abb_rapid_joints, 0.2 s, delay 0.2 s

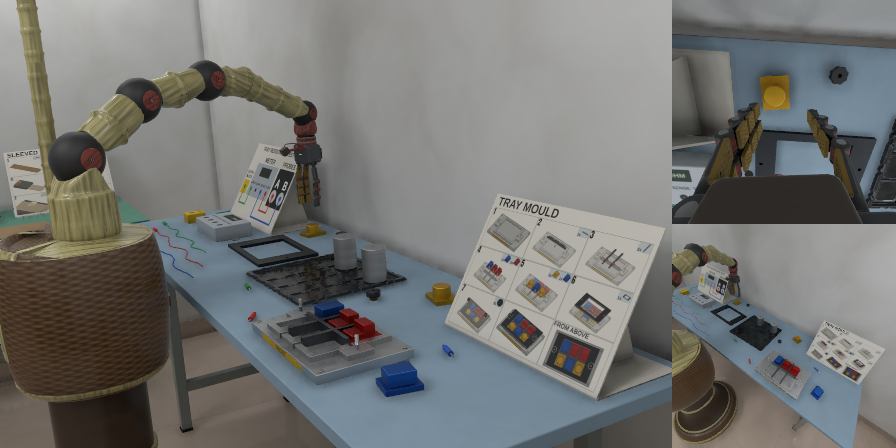R joints -29 58 13 43 0 67 18, 742 400 927, -1 0 -100, 19 -98 0, 64. Torso joints 252. Base. Camera -10 -1777 1376, 35 91 -23, 93 -37 -7
MoveAbsJ [-29.2,57.9,12.6,43.0,0.2,66.6,18.3], vmax, fine, tool0;
g_MoveTo 64.4;
Set_torso [251.8];
Set_base [0.0,0.0,0.0];

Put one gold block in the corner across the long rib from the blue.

MoveAbsJ [-30.3,63.4,10.9,38.4,0.5,66.6,19.0], vmax, fine, tool0;
Set_base [0.0,0.3,0.0];
